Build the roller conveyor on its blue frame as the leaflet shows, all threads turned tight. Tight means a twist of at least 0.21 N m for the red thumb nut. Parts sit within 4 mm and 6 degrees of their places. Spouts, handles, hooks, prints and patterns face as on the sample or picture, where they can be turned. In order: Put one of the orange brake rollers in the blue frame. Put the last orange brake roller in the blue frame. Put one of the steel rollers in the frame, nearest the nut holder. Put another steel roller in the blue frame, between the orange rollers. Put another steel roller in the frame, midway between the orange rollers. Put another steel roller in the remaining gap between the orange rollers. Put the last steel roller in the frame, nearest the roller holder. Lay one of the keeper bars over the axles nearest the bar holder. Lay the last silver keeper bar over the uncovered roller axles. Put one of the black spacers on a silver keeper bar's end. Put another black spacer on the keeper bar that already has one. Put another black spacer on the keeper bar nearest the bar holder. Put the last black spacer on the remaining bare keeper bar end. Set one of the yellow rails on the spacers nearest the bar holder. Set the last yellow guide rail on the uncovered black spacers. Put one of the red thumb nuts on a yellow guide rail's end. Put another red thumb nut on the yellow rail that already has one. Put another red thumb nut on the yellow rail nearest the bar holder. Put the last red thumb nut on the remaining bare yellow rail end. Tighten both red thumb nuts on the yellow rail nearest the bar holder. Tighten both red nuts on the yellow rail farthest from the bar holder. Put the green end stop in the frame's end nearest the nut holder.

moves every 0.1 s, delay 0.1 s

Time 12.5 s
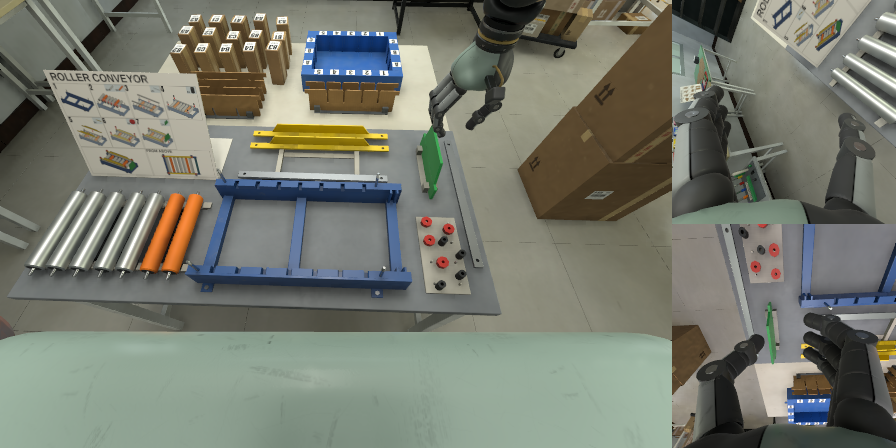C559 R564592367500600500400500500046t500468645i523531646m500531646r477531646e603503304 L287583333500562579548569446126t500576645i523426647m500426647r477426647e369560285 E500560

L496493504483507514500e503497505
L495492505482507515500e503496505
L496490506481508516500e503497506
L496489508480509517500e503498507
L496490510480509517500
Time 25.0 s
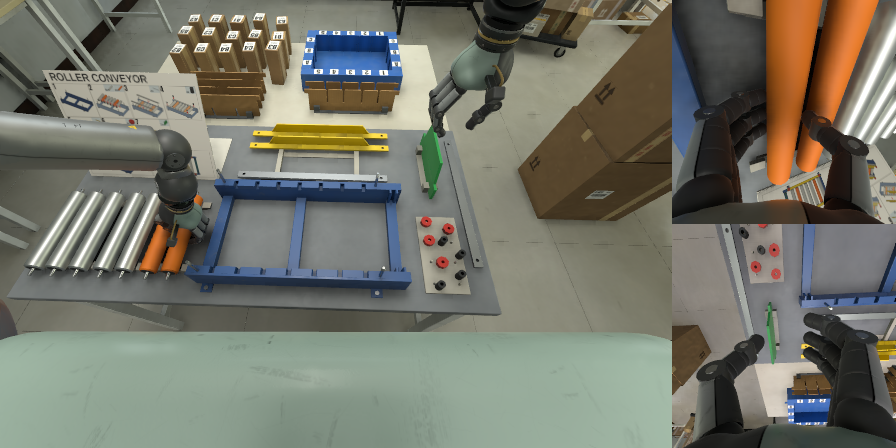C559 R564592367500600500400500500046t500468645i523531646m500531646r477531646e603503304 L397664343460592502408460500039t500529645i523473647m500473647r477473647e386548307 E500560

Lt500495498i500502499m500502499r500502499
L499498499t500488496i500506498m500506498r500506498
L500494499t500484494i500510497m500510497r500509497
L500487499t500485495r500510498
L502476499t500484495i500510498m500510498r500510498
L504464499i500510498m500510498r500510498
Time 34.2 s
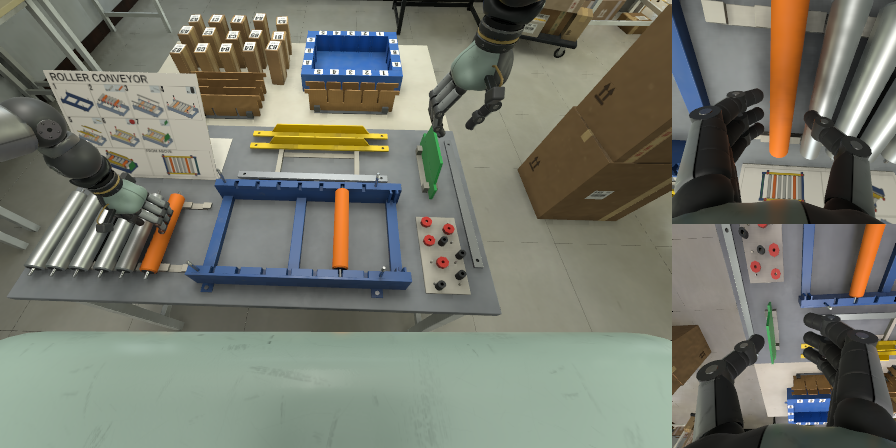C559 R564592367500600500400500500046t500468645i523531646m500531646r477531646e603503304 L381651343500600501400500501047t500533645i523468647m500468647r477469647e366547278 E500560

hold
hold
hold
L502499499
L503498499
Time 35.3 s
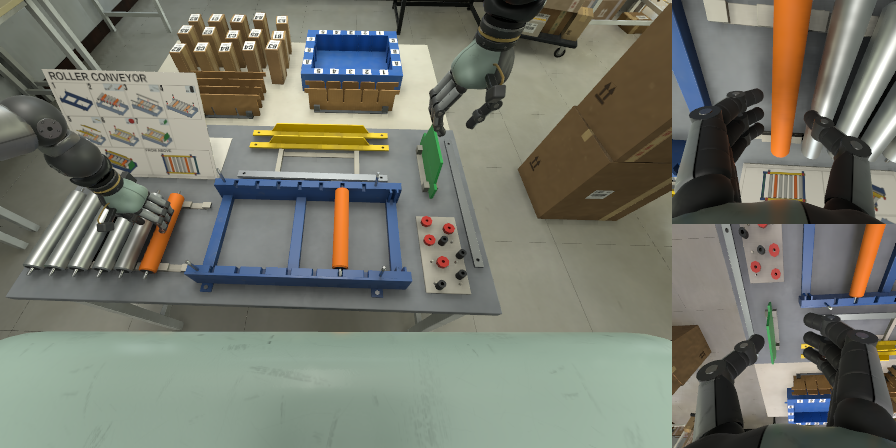C559 R564592367500600500400500500046t500468645i523531646m500531646r477531646e603503304 L382651344500600501400500501047t500533645i523468647m500468647r477469647e365546278 E500560

L500509499
L501515498
L501517498
L500516499
L501513499
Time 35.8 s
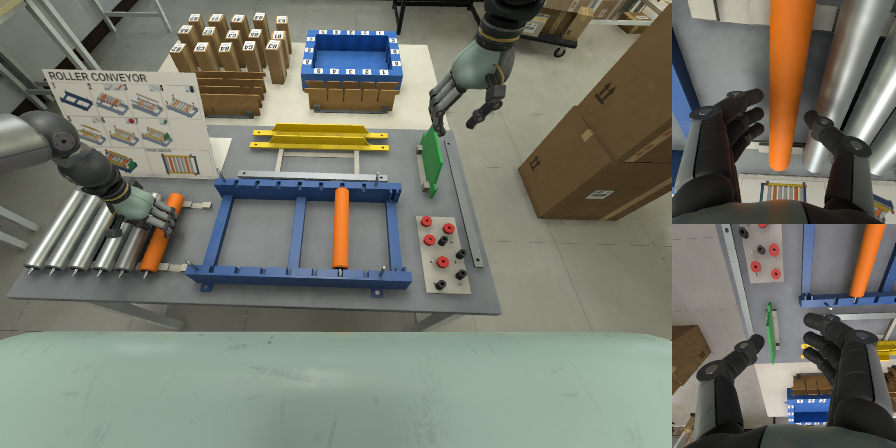C559 R564592367500600500400500500046t500468645i523531646m500531646r477531646e603503304 L381658343500600501400500501047t500533645i523468647m500468647r477469647e366549280 E500560

L501510499
L501507499t500497500i500503500m500503500r500503500
L500503499t500495500i500505500m500505500r500505500e501506503
L500500499t500495500i500505500m500505500r500505500
Lt500495500i500505500m500505500r500505500
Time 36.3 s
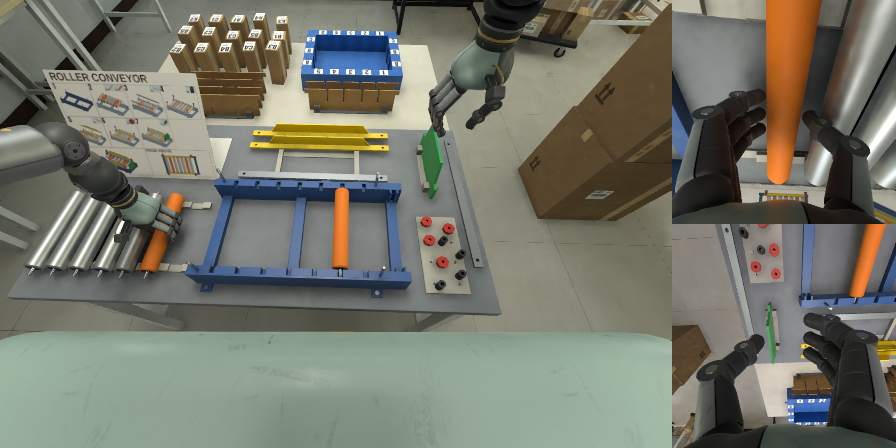C559 R564592367500600500400500500046t500468645i523531646m500531646r477531646e603503304 L381663344500600501400500501041t500530645i523472647m500472647r477472647e367552281 E500560

Lt500499500i500501500m500501500r500501500
Lt500493498i500503499m500503499r500503499
Lt500485495i500507498m500507498r500507498
L500497499t500481493i500509497m500510497r500510497
L501491499t500483495i500509498m500509498
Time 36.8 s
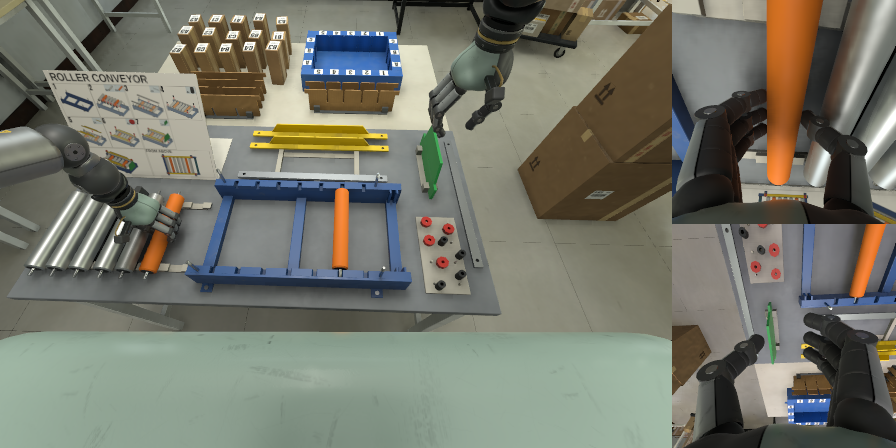C559 R564592367500600500400500500046t500468645i523531646m500531646r477531646e603503304 L381663343500600501400500501035t500527644i523474646m500474646r477474646e367552281 E500560

L502481500t500483495i500510498m500510498r500510498
L504470500
L511461499t500484495
L520455500i500509498
L530457500t500485496m500509498r500509498
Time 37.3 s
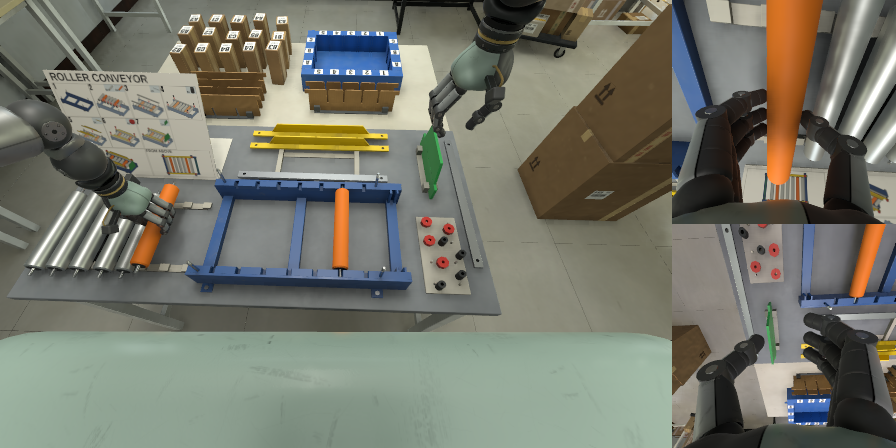C559 R564592367500600500400500500046t500468645i523531646m500531646r477531646e603503304 L384650343500600502400500501034t500527644i523474647m500474647r477474647e365549278 E500560

L540463500
L546471500t500486496i500508498m500508498r500508498e510485518
L550478500e514482524
L551482499t500486496e518481527
L552487499i500507498e521479529
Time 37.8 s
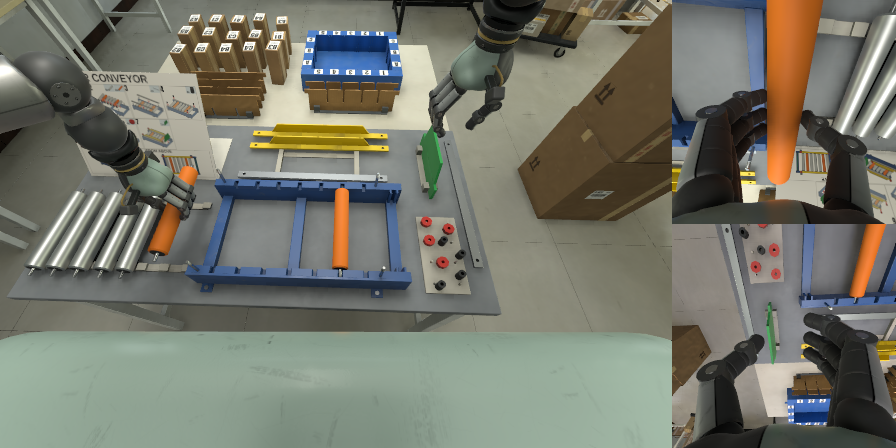C559 R564592367500600500400500500046t500468645i523531646m500531646r477531646e603503304 L408634344500600502400500501035t500527645i523474647m500474647r477474647e369542284 E500560

L553492499e523483530
L554497499e527490533
L552505499e528498533
L545516500t500487496m500507498e527507531
L534525500r500507498e524511526
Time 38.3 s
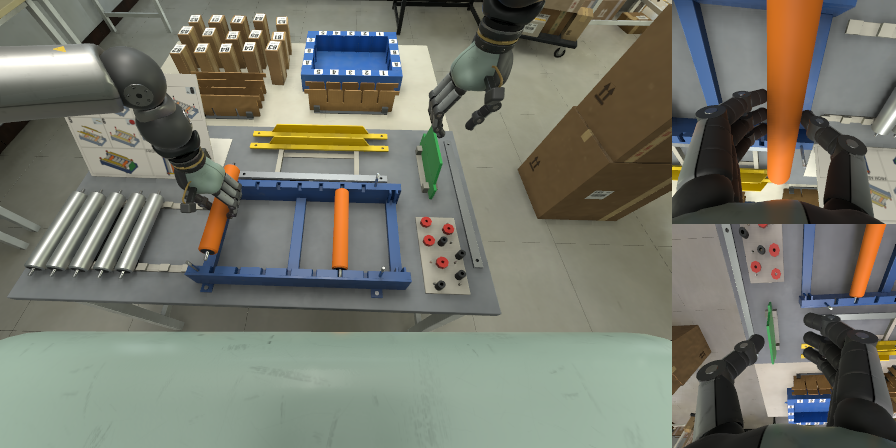C559 R564592367500600500400500500046t500468645i523531646m500531646r477531646e603503304 L436634345500600501400500501035t500527645i523474646m500474647r477474647e381535300 E500560

L521530499e518515519
L510528498e509521511
L503520498
L500511499
hold
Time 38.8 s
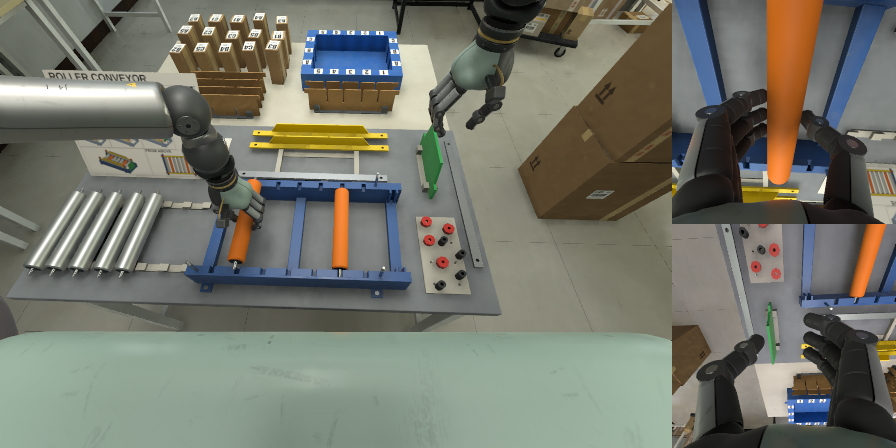C559 R564592367500600500400500500046t500468645i523531646m500531646r477531646e603503304 L444648345501600501400501500035t500527645i523474646m500474647r477474647e389543309 E500560

hold
hold
L501499498
L501501498
L501503498
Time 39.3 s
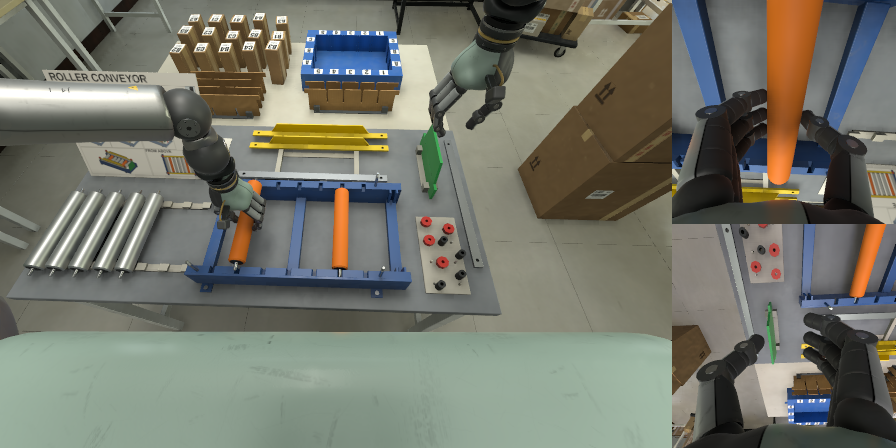C559 R564592367500600500400500500046t500468645i523531646m500531646r477531646e603503304 L445648345501600501400501501035t500527645i523474646m500474647r477474647e388543309 E500560

L501503498
L500503498
L500503499
L500504499
L500504499
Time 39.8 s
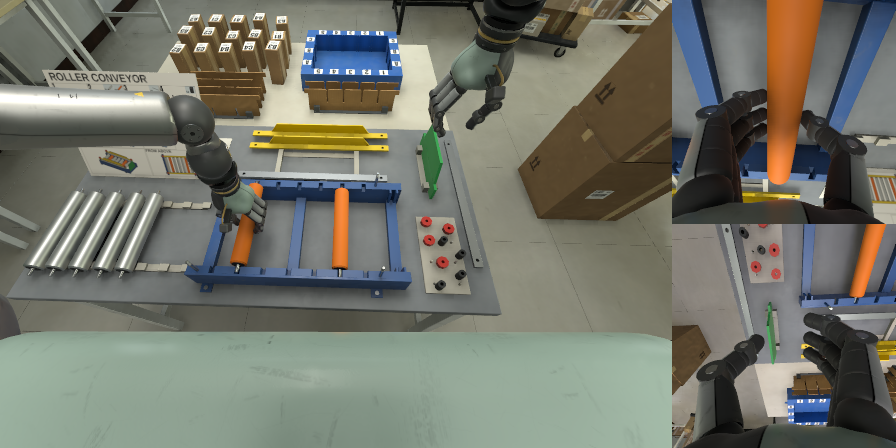C559 R564592367500600500400500500046t500468645i523531646m500531646r477531646e603503304 L445651344501600501400501501035t500527645i523474646m500474647r477474647e389545309 E500560

L500504499
L500504499
L500503499
hold
hold
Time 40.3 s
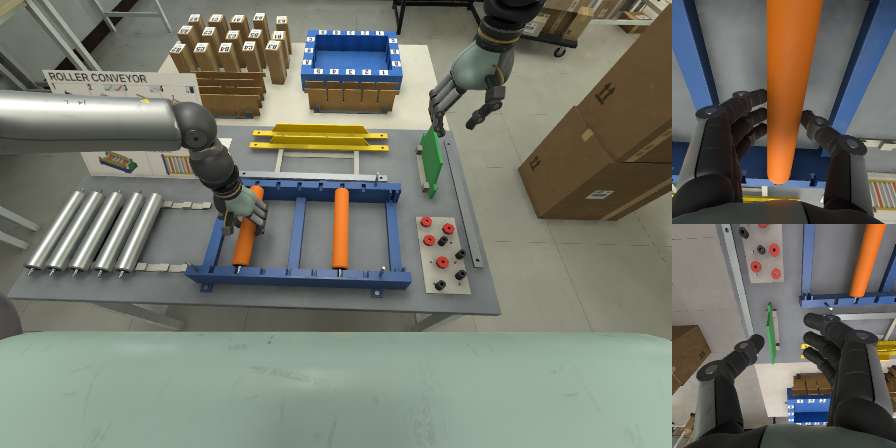C559 R564592367500600500400500500046t500468645i523531646m500531646r477531646e603503304 L445654345501600501400501501035t500527645i523474646m500474647r477474647e389547310 E500560

R505499503 Lt500488497
R511500509 L501500499t500495499i500503499m500503499r500503499
R518501517 L501500499t500501500i500499500m500499500r500499500
R522501522 L500498499
R519501518 L500497499i500499500m500499500r500499500
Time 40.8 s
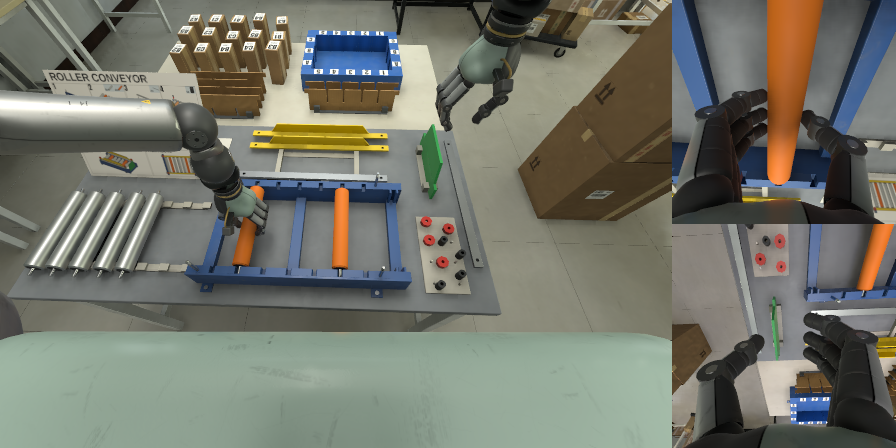C559 R569592373500600500400500500046t500468645i523531646m500531646r477531646e602504305 L445654345501600501400501501037t500529645i523473647m500473647r477473647e389547310 E500560

R513500512 L500496499t500501500i500499500m500499500r500499500
R506499505 L500492498t500502500i500498500m500498500r500498500
L499487498t500503500i500497500m500497500r500497500
L496479499
R500499498 L490475500500500501500t500501500i500499500m500499500
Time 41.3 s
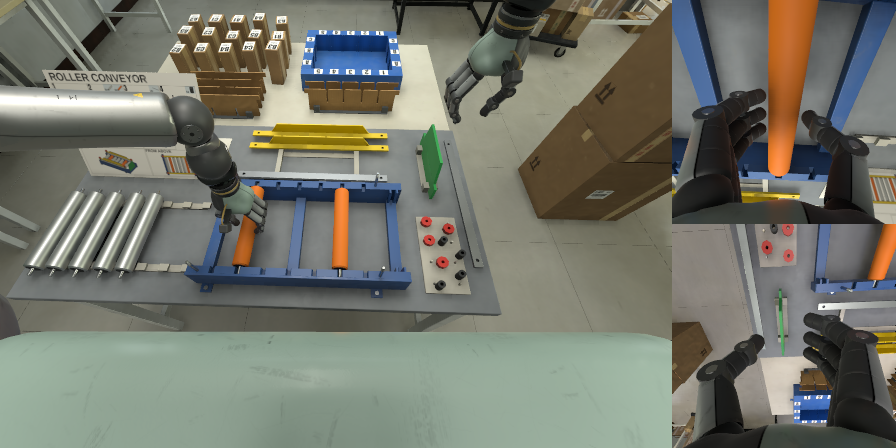C559 R574593378500600500400500500046t500468645i523531646m500531646r477531646e600505308 L444650344501600501400501501042t500531645i523471647m500471647r477471647e388545309 E500560

L476478499500500505500t500503500i500498500m500498500r500498500e493484492
L462484499500500509500i500498500m500498500r500498500
L455490500501500510500t500502500
L452496499500500510500
L450500499500500510500
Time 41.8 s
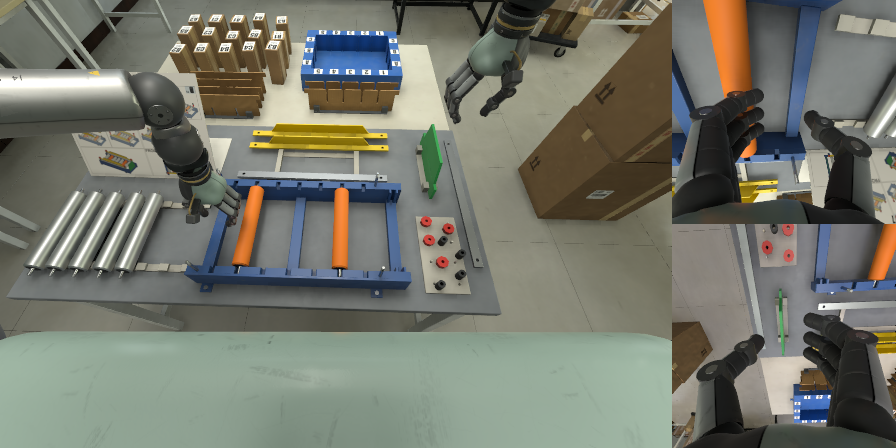C559 R574593378500600500400500500046t500468645i523531646m500531646r477531646e600505308 L426641345489599502401489501047t500533645i523469647m500469647r477468647e383539303 E500560

L451502499500500509500e491499490
L451503499500500508500e489500488
L452503500501500507500e489502487
L450505498501500508500e490505488
L452506499501500509500e494505493
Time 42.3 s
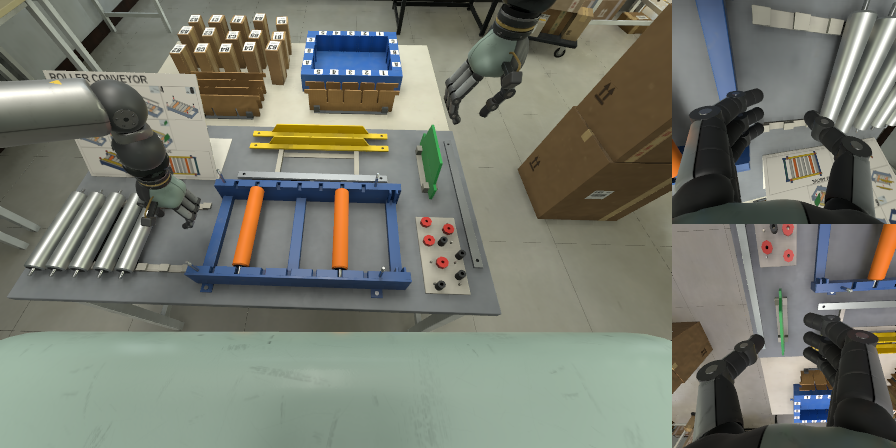C559 R574593378500600500400500500046t500468645i523531646m500531646r477531646e600505308 L398643344474596502404473500047t500533645i523468647m500468647r477468647e376539295 E500560

L452509499500500511500
L457511499500500511500
L466513499501500508500
L477513499501500505500
L487511499
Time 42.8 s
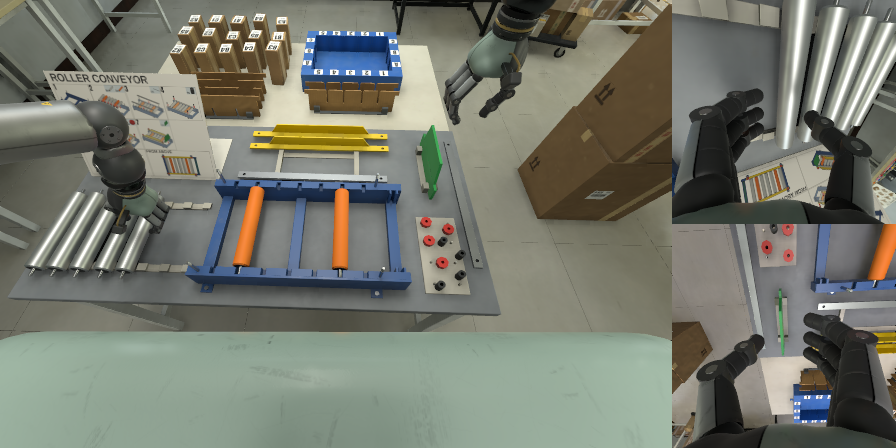C559 R574593378500600500400500500046t500468645i523531646m500531646r477531646e600506308 L375650344458591502409458500047t500533645i523468647m500468647r477468647e373543292 E500560

L495507500
L499503499
L501500499
hold
hold
L499502499
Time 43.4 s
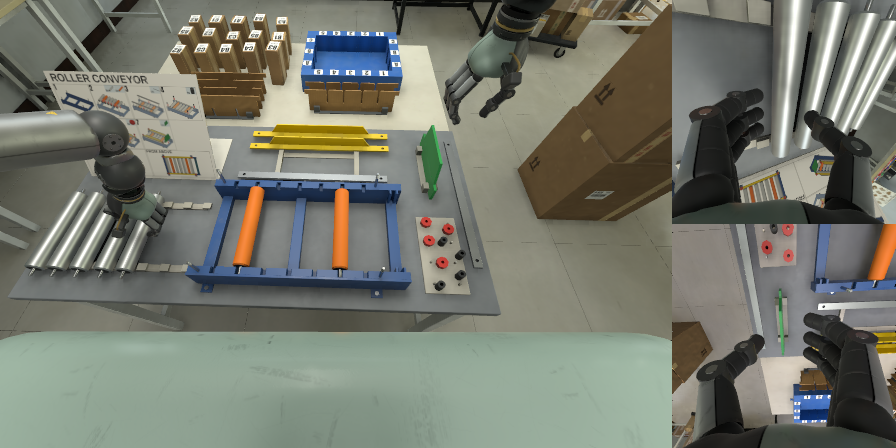C559 R574593378500600500400500500046t500468645i523531646m500531646r477531646e600506308 L372653344456590502410456500047t500533645i523468647m500468647r477468647e373545292 E500560

L496507499500500499500
L494512499500500498500
L493514499500500498500e498512498
L493514499e498514499
L493513498e499512499
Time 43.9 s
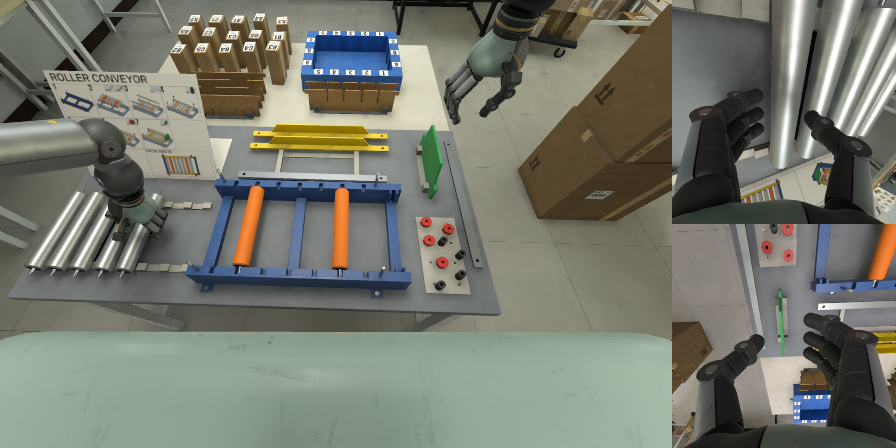C559 R574593378500600500400500500046t500468645i523531646m500531646r477531646e600505308 L369659344459591502409459500047t500533645i523468647m500468647r477468647e372548291 E500560

L495511499e500511500
L497508499t500498500i500502500m500502500r500502500
L498504499t500495500i500505500m500505500r500505500
L498500499m500505500r500505500
Lt500495500i500505500m500505500r500505500
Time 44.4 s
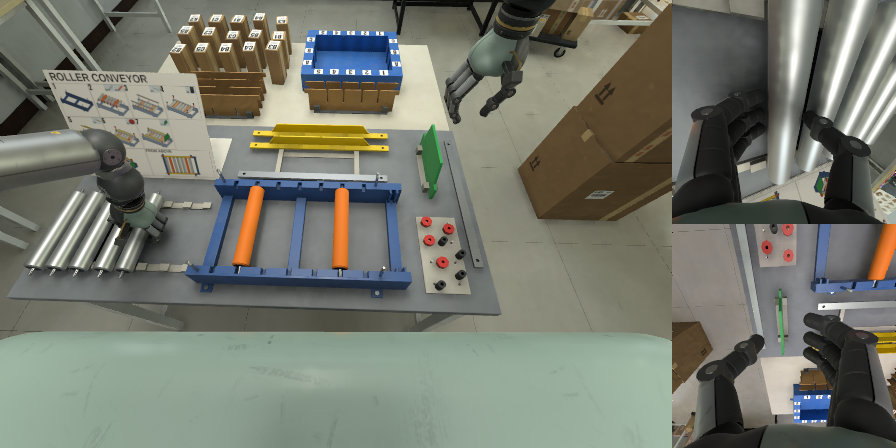C559 R574593378500600500400500500046t500468645i523531646m500531646r477531646e600505308 L366664344458591502409458500042t500531645i523471647m500471647r477471647e372552290 E500560

Lt500495500i500505500m500505500r500505500
Lt500498500i500501500m500501500r500502500
Lt500491498i500504499m500505499r500505499
Lt500485495i500508498m500508498r500508498
L500494499t500485494m500509497r500509497
L501487499t500485495i500510497m500510497r500510497
L503475500t500486496i500510498
